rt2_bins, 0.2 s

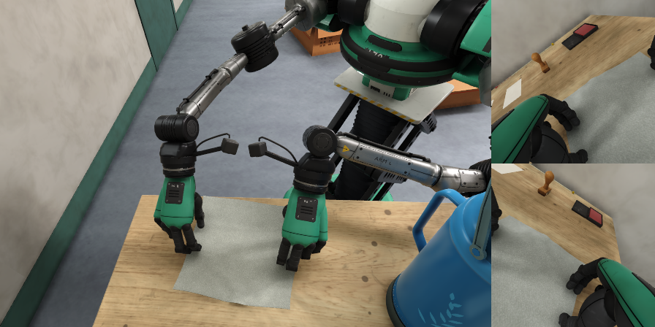R 701 9 921, -5 10 -99, 78 63 2, 36, tips 15 21 124, 24 72 126, 6 72 125, -10 40 66, -22 39 60. L 587 154 922, 9 -7 -99, -77 -63 -2, 36, tips 15 -21 124, 24 -72 126, 6 -72 125, -10 -40 66, -21 -39 59. Camera 799 320 1464, -41 -53 -74, -75 65 -5

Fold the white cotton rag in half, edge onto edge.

0 128 128 118 128 128 128 160 128 128 128 128 128 128 128 128 128 128 128 128 128 128 128 129 127 119 128 128 128 159 128 128 128 128 128 128 128 128 128 128 128 128 128 128 128
